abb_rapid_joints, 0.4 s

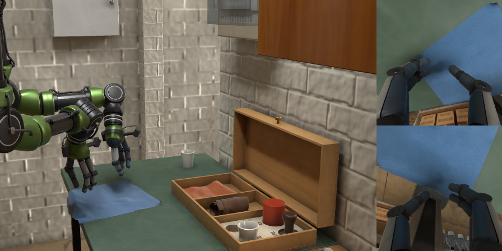R joints -45 -9 99 36 -77 101, 295 69 76, 9 0 -100, 48 -88 4, 36, tips 0 -27 146, 12 26 147, -12 26 147. L joints 1 -4 96 33 -100 61, 446 174 81, 20 4 -98, -46 -88 -13, 36, tips 0 27 146, 12 -26 147, -12 -26 146. Torso joints 772. Base. Camera 93 -1365 586, 35 91 -23, 93 -36 0
T_ROB_R: MoveAbsJ [-45.1,-8.9,99.3,35.6,-77.0,100.5], vmax, fine, tool0;
T_ROB_R: g_MoveTo 36.2;
T_ROB_R: Set_thumb [0.0,-27.3,145.6];
T_ROB_R: Set_index [11.5,26.0,146.7];
T_ROB_R: Set_middle [-11.5,26.1,146.6];
T_ROB_L: MoveAbsJ [1.0,-4.2,96.0,32.6,-100.3,60.7], vmax, fine, tool0;
T_ROB_L: g_MoveTo 35.9;
T_ROB_L: Set_thumb [0.0,27.2,145.5];
T_ROB_L: Set_index [11.5,-26.0,146.8];
T_ROB_L: Set_middle [-11.5,-25.7,146.4];
Set_torso [771.8];
Set_base [0.0,0.0,0.0];

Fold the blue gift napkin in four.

T_ROB_R: MoveAbsJ [-46.7,-7.3,96.7,34.6,-71.6,109.3], vmax, fine, tool0;
T_ROB_R: g_MoveTo 36.4;
T_ROB_R: Set_thumb [0.0,-27.5,145.5];
T_ROB_R: Set_index [11.5,26.1,146.6];
T_ROB_R: Set_middle [-11.5,26.2,146.5];
T_ROB_L: MoveAbsJ [-0.5,-0.7,90.5,37.9,-90.5,78.5], vmax, fine, tool0;
T_ROB_L: g_MoveTo 35.7;
T_ROB_L: Set_index [11.5,-26.1,146.8];
T_ROB_L: Set_middle [-11.5,-25.8,146.3];
Set_base [0.2,0.0,0.0];
